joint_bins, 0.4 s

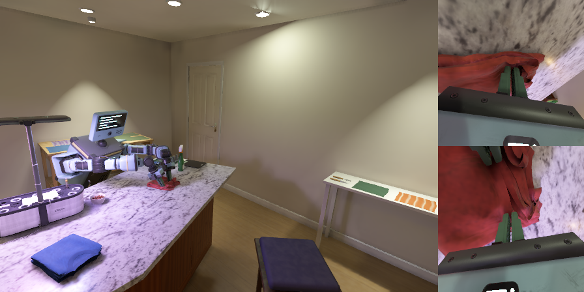R joints 135 8 -99 48 -80 66 -53, 742 -49 25, 38 24 -90, 92 0 39, 5. L joints 127 13 -82 54 87 -71 -53, 735 57 28, 37 -31 -87, 92 0 39, 5. Torso joints 310. Base. Camera 1607 -1334 727, -32 92 -25, 94 34 5

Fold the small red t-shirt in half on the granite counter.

137 137 119 149 142 134 139 17 129 135 130 144 134 115 140 17 125 128 128 128
